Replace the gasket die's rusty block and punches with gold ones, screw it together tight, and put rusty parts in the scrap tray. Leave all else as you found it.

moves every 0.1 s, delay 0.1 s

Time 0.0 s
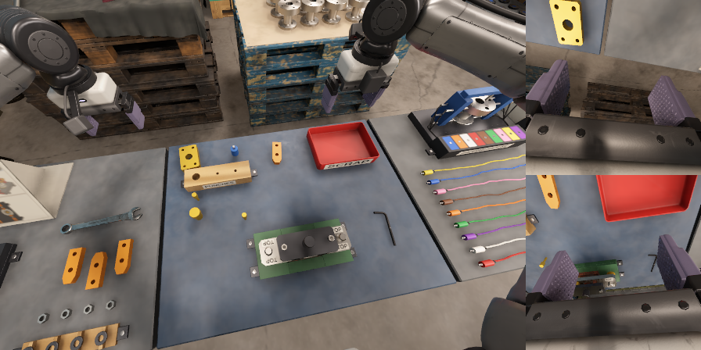C562 R551580341500600500598500519094e616545293 L417585329500600500402500481094e380550256

hold
R500499500 L500499500
R500496500e500496500 L500496500e500496500
R500491500e500491500 L500491500e500491500
R500486500e500485500 L500486500e500485500
R500482500e500482500 L500482500e500482500
R500478500e500479500 L500478500e500479500
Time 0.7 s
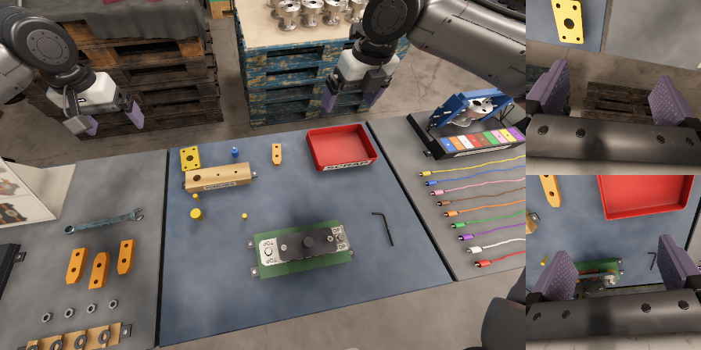C562 R551579341500600500598500519094e616545293 L417585329500600500402500481094e380550256

R500475500e499477500 L500475500e501477500
R500475500e499478500 L500475500e501478501
R500478500e499480500 L500478500e500480501
R500480500e500480501 L500480500e500480500
R500480500e500479500 L500480500e500479500
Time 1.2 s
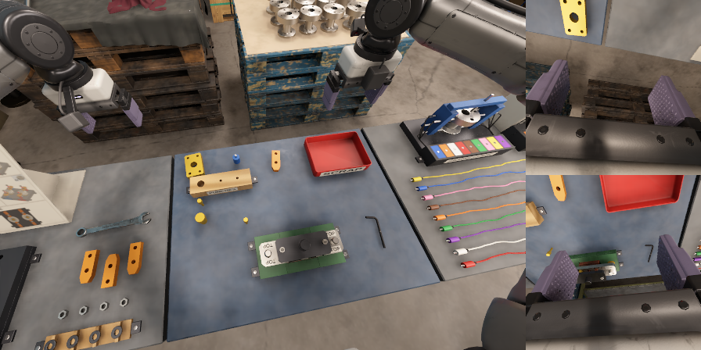C562 R551578341500600500598500519094e616545293 L417583329500600500402500481094e381549256

R500479500e500479500 L500479500e500479500
R500479500e500479500 L500480500e500480500
R500478500e500479500 L500479500e500479500
R500479500e500479500 L500479500e500479500
R500480500e500480500 L500480500e500479500
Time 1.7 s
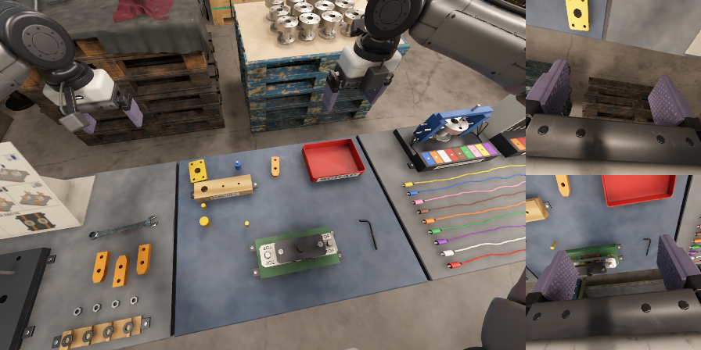C562 R551578341500600500598500519094e616545293 L417583329500600500402500481094e381549256

R500481500e500480500 L500481500e500480500
R500481500e500480500 L500481500e500480500
R500480500e500480500 L500480500e500480500
R500480500e500480500 L500480500e500480500
R500480500e500480500 L500480500e500480500
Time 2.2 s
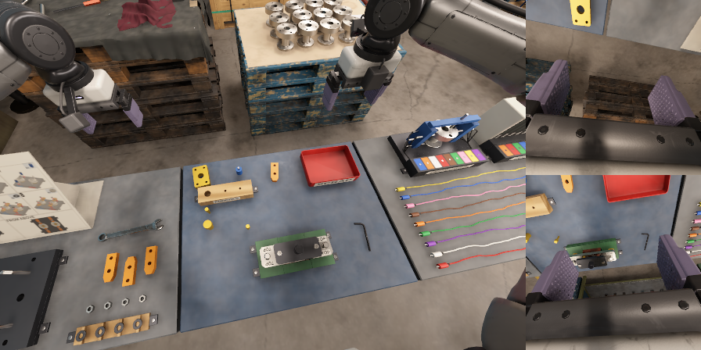C562 R551578341500600500598500519094e616545293 L417583329500600500402500481094e381549256

R500479500e500480500 L500479500e500480500
R500480500e500480500 L500479500e500480500
R500481500e500480500 L500480500e500480500
R500481500e500480500 L500481500e500480500
R500479500e500480500 L500480500e500480500
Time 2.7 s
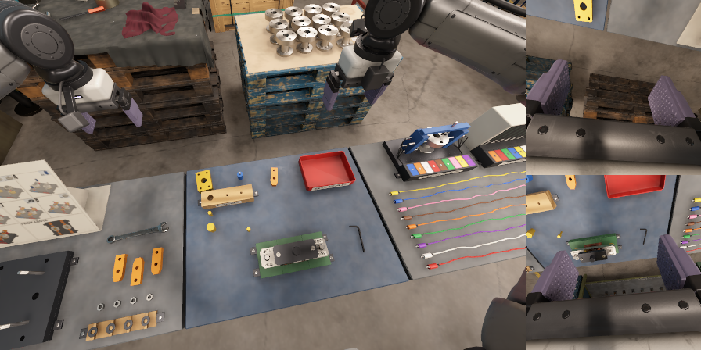C562 R551578341500600500598500519094e616545293 L417583329500600500402500481094e381549256

R500479500e500480500 L500480500e500480500
R500481500e500480500 L500480500e500481500
R500482500e500481500 L500482500e500481500
R500482500e500481500 L500482500e500481500
R500481500e500481500 L500481500e500481500
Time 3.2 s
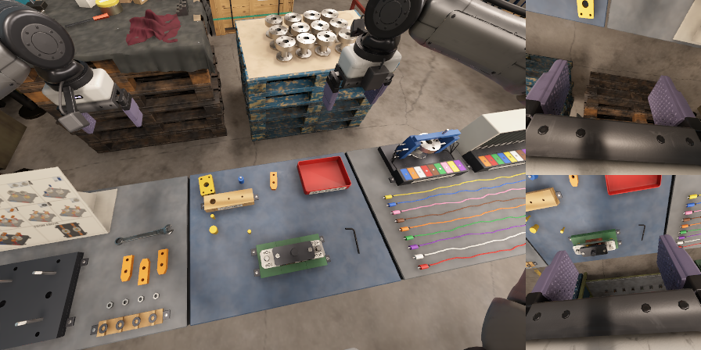C562 R551578341500600500598500519094e616545293 L417583329500600500402500481094e381549256

R500481500e500481500 L500481500e500481500
R500482500e500482500 L500482500e500481500
R500485500e500483501 L500485500e500483500
R500489500e501485501 L500489500e499486500
R500494500 L500494500e499492500
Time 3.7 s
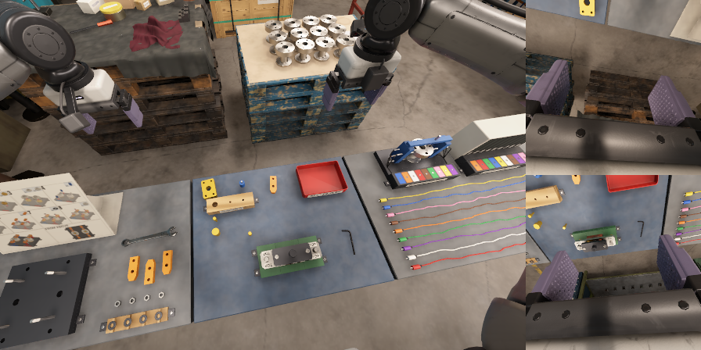C562 R551578341500600500598500519094e616545293 L417584329500600500402500481094e381549256

R500498500
hold
hold
hold
hold
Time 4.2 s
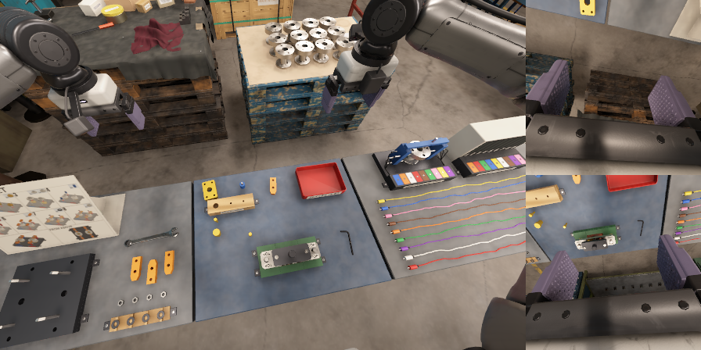C562 R551580341500600500598500519094e616546293 L417585329500600500402500481094e380550256

hold
B500500497
B500500493
B500500488
B501500485
B501500481
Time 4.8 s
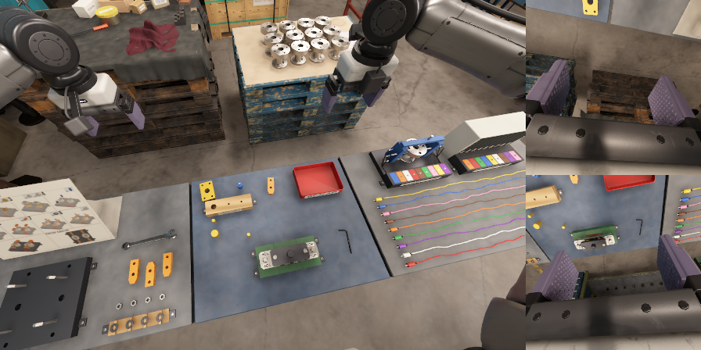C562 R551580341500600500598500519094e615546294 L417585329500600500402500481094e380550256

B502500477
B502500473
B503500469
B504500466
B505501462
